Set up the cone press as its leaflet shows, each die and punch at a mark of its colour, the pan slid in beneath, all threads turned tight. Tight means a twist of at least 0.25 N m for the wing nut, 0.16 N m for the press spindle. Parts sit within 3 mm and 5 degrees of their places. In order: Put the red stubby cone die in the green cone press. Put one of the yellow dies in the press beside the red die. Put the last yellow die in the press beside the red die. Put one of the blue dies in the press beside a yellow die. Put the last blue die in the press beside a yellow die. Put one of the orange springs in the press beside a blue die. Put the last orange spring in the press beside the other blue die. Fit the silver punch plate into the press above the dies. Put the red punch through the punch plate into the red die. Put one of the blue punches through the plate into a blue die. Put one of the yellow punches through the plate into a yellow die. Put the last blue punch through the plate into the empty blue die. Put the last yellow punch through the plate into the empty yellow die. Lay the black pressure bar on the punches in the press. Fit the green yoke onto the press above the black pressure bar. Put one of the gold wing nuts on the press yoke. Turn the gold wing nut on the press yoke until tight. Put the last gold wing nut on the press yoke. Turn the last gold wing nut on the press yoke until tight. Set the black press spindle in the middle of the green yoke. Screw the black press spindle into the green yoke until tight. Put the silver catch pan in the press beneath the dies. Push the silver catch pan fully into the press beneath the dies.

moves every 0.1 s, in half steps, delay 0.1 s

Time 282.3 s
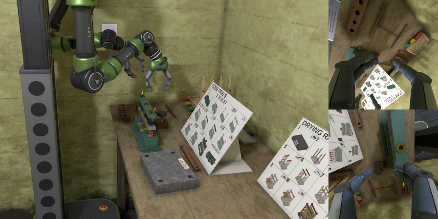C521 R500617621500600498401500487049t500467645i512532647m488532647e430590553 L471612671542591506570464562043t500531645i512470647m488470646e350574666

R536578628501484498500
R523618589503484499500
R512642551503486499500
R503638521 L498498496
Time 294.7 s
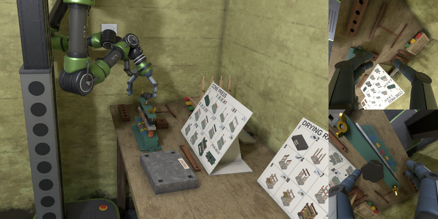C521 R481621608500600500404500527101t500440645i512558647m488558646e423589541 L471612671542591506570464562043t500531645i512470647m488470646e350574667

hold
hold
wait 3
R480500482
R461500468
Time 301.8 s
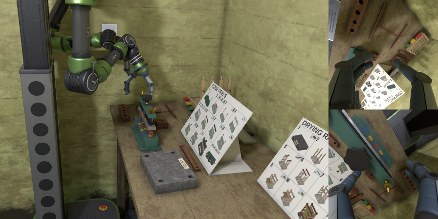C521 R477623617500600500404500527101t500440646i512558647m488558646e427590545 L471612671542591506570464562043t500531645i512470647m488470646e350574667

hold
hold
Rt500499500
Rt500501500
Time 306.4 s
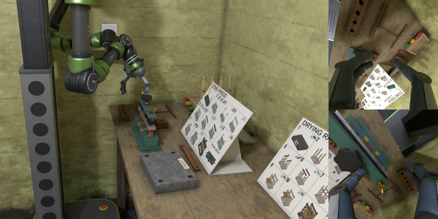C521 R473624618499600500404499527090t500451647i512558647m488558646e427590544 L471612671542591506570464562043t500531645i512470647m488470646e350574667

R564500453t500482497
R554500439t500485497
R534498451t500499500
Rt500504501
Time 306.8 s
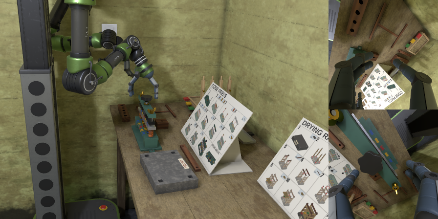C521 R483624611499600500404499527106t500435644i512558647m488558646e425590544 L471612670542591506570464562043t500531645i512470647m488470646e350574667

Rt500506501
hold
R500500500
hold
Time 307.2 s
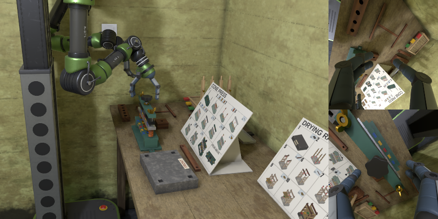C521 R484623609500600500404500527101t500440645i512558647m488558646e424589543 L471612671542591506570464562043t500531645i512470647m488470646e350574667

hold
hold
R508500488500490500500t500509500i500492499m500491500
R514498478500476500500t500513500i500489499m500487500
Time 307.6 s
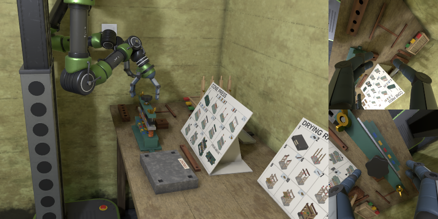C521 R484624609500600500404500527100t500441645i512558647m488558646e424589543 L471612671542591506570464562043t500531645i512470647m488470646e350574667

R514500478500452500500t500513500i500488500m500487500
R509498487500430500500t500513500i500487500m500487500
R503500492500416500500t500513500i500487500m500487500
R499498497501412498500t500512500i500488500m500488500
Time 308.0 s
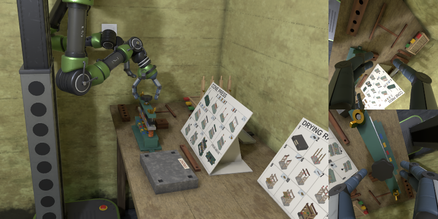C521 R486624606499600499400499501069t500457645i512543646m488543646e421589540 L471612671542591506570464562043t500531645i512470647m488470646e350574667

R499498497501422498500t500512500i500488500m500488500
R500498500502438497500t500512500i500488500m500488500
R500498500501460498500t500499500i500488500m500488500
Rt500501499i500496500m500497500
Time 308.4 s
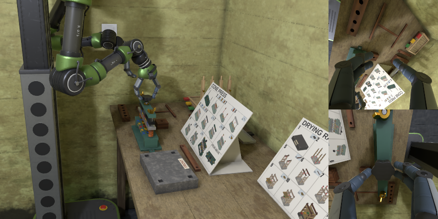C521 R486623606500600499408500462046t500467646i512529646m488530647e416588536 L471612671542591506570464562043t500531645i512470647m488470646e350574667

R498500499t500509498i500497499m500495499
Rt500521495i500491497m500489497
Rt500526492i500485495m500484495
hold
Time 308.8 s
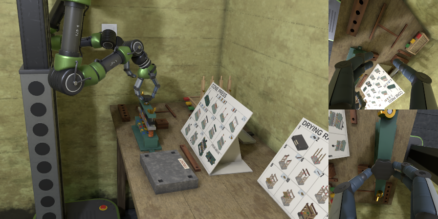C521 R486623607500600499410500456043t500468645i512528646m488528647e415587536 L471612671542591506570464562043t500531645i512470647m488470646e350574667

R499500497500500500500t500525492i500482495m500481494
hold
Rt500524493
hold
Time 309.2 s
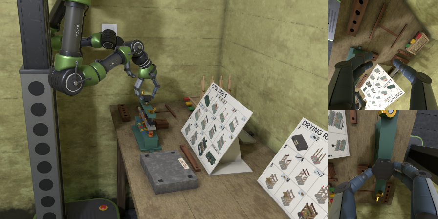C521 R486624607500600500410500456042t500469645i512528646m488528646e415587536 L471612671542591506570464562043t500531645i512470647m488470646e350574667

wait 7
R498500496500520500500
R498500496500538500500
R498500496500556500500
R498500496500562500500
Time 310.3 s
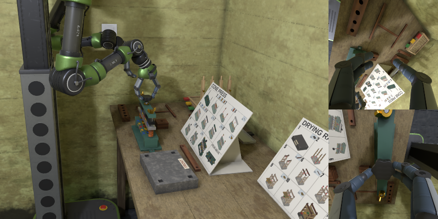C521 R486624607500600500406500465042t500469645i512528646m488527646e416588536 L471612671542591506570464562043t500531645i512470647m488470646e350574667

R499500497500492500500
hold
hold
Ri500480494m500484495
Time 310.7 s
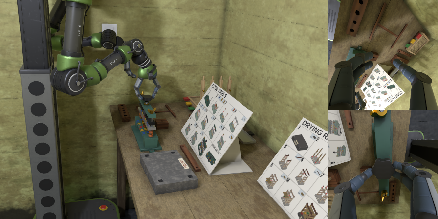C521 R486624607500600500405500467042t500469645i512529646m488526646e417588537 L471612671542591506570464562043t500531645i512470647m488470646e350574667

hold
hold
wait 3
R500498496t500517495i500486496m500489497 Lt500505500i500495500m500495500
R500494496t500505499i500496499m500497499 Lt500514500i500486500m500487500
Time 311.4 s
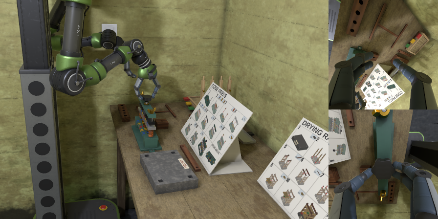C521 R486624607500600500406500466042t500469645i512529646m488526646e416588536 L471612671542591506570464562044t500531645i512470647m488470646e350574667

R499470497t500499500i500501500m500501500 Lt500521500i500479500m500479500
R498444496t500498500i500502500m500502500 Lt500526500i500474500m500474500
R499418497t500497500i500503500m500503500 Lt500524500i500477500m500472500
R498412499t500495500i500507500m500508500 Lt500520500i500481500
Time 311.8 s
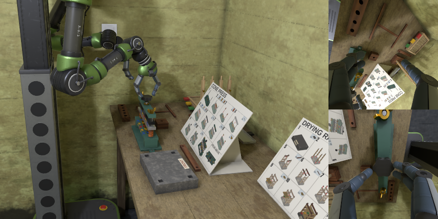C521 R486619607500600500406500465045t500467645i512530646m488528646e417588537 L471612671542591506570464562090t500555646i512447648m488447647e350574667

R498432499i500506500 Li500488499
hold
Rm500503500
Lm500499500
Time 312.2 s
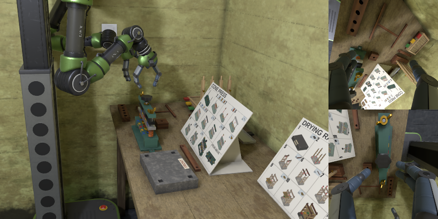C521 R486609607500600500406500465056t500462645i512536646m488535646e419589540 L471612671542591506570464562121t500570646i512432647m488432647e350574667

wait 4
R500500500
R499500502 L499500502
hold
hold
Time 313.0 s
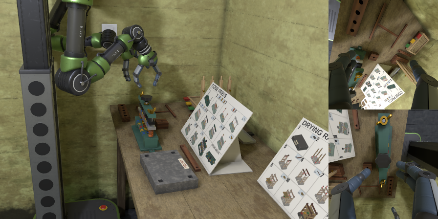C521 R486609607500600500406500465057t500462645i512537646m488536646e420589541 L471612671542591506570464562122t500570646i512432647m488431647e350574667

R500500500
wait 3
Re496488495 Le500490500
Re494476491 Le500478500
Re490466489 Le500468500
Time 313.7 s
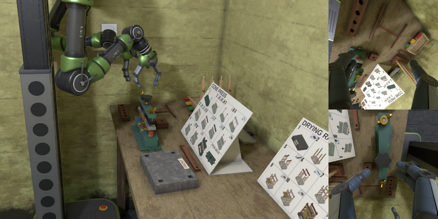C521 R486609607500600500406500465057t500462645i512537646m488536646e420589541 L471612671542591506570464562122t500570646i512432647m488431647e350573666

Re490466489 Le500468500
hold
hold
hold
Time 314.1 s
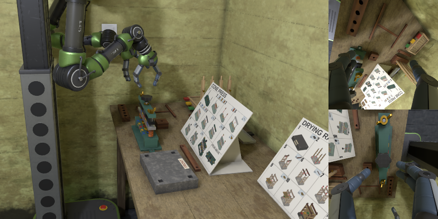C521 R486609607500600500406500465057t500462645i512537646m488536646e419584539 L471612671542591506570464562122t500570646i512432647m488431647e350569666

hold
hold
B502499496
B505498489
B508495479
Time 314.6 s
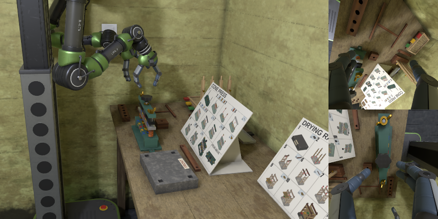C521 R487609606500600500406500466057t500462645i512537646m488536646e419583539 L472612670542591506570464561122t500570646i512432647m488431647e350568666

B512493469
B516491459
B520489450
B523487443
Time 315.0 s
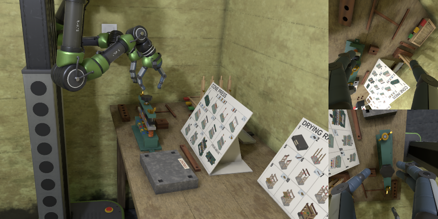C521 R494609593500600500403500478057t500462645i512537646m488536646e418583534 L487612659542591501577463552122t500570646i512432647m488431647e366568669

B526485436
B527483430
B529482425
B530482422
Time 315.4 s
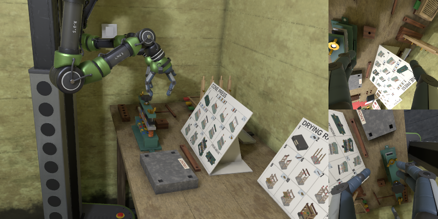C521 R502609573500600500400500495057t500462645i512537646m488536646e417583529 L507612639542591493585464538122t500570646i512432647m488431647e386568670

B532481419
B532480418
B532480417
B531481419
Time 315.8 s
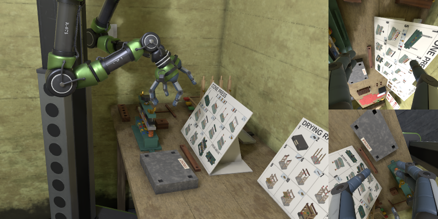C521 R507609543500600500402500519057t500462645i512537646m488536646e414583521 L527612606539591484592464517122t500570646i512432647m488431647e417568666

B531481421
B530482425
B528483430
B525485436
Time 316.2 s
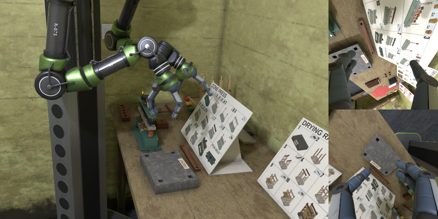C521 R505609514500600500409500541057t500462645i512537646m488536646e410583514 L539612571534591475593464495122t500570646i512432647m488431647e446568654

B522487442
B519489450
B516491459
B513493468
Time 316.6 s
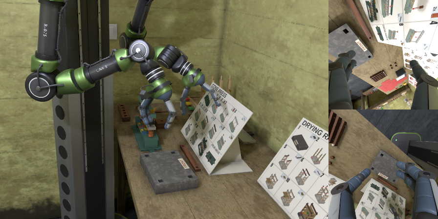C521 R500609494500600500417500555057t500462645i512537646m488536646e405583510 L542612545530591470591464480122t500570646i512432647m488431647e465568641

B509495477
B505497487
hold
hold
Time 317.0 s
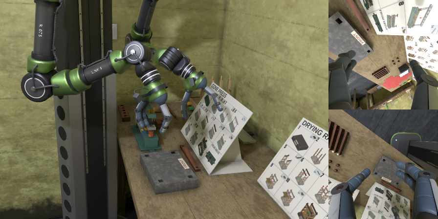C521 R497609488500600500420500560057t500462645i512537646m488536646e403583508 L542612535528591469590464475122t500570646i512432647m488431647e472568635

hold
hold
hold
hold
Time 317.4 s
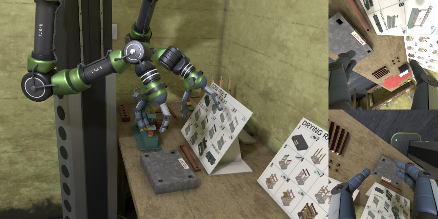C521 R497609488500600500420500560057t500462645i512537646m488536646e403583508 L542612536528591468590464475122t500570646i512432647m488431647e472568635

L506468494499494502500
L516436486500484504500
L545412467498460511500
L571408449498434518500
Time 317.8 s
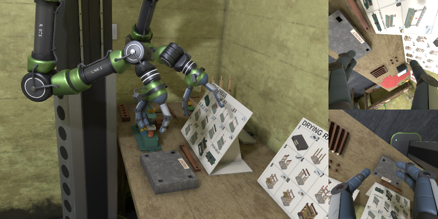C521 R497609488500600500420500560057t500462645i512537646m488536646e403583508 L544607535528591469591464479122t500570646i512432647m488431647e473569634

L595416435496412524500
L608426437494400527500
L617440464493396529500
L619452503493396529500
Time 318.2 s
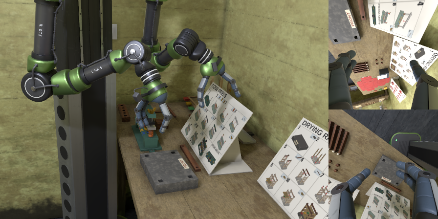C521 R497609488500600500420500560057t500462645i512537646m488536646e403583508 L558595526529594480595476522122t500570646i512432647m488431647e486583607

L614470560495406526500
L603488610496420521500
L591502643498434518500
L583512659497442515500
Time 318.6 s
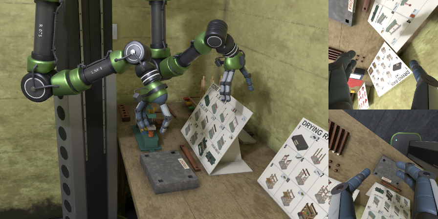C521 R497609488500600500420500560057t500462645i512537646m488536646e403583508 L575591534523597489575490565122t500570646i512432647m488431647e499585583

L577516664499448513500
L576520666500450512500
L574522665500452512500
L574524665500452512500
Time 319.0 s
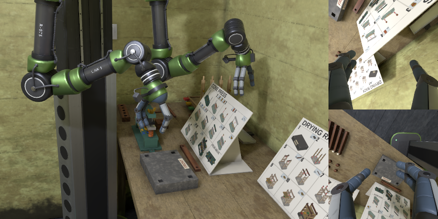C521 R497609488500600500420500560057t500462645i512537646m488536646e403583508 L588593559517598493555496583122t500570646i512432647m488431647e503585583

L573532664500452512500
L573544664500452512500
L569560659500454512500
L566578652500456512500
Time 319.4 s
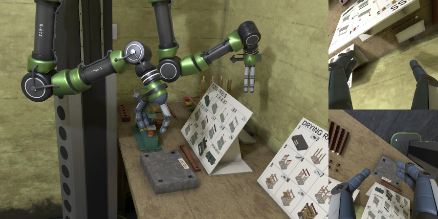C521 R497609488500600500420500560057t500462645i512537646m488536646e403583508 L600599584512599495532501595122t500570646i512432647m488431647e511584583

L560598639501460510500
L553616625500464507500
L545634608500470507500
L537648591501474506500
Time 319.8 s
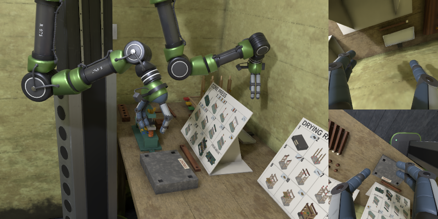C521 R497609488500600500420500560057t500462645i512537646m488536646e403583508 L610613605506600496512503599122t500570646i512432647m488431647e520582587

L526662570501480503500
L518670552501484503500
L512674534500490500500
L507672519501494498500
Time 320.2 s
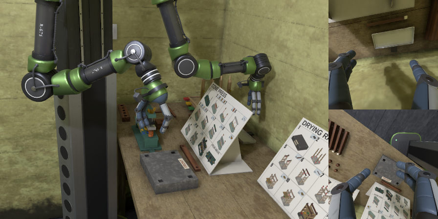C521 R497609488500600500420500560057t500462645i512537646m488536646e403583508 L615638616504600497501503600122t500570646i512431647m488431647e526580590

L507652507502496497500
L507622500
L506578499502498497500
hold
